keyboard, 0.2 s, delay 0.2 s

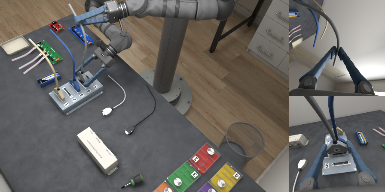R -209 988 785, -70 41 -59, -65 -1 76, 68. L -201 713 844, -94 13 -32, 2 -90 -43, 5. Camera 1073, 6 82 58, 100 -8 0

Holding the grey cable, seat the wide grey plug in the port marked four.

R> x10 L> w1 x5
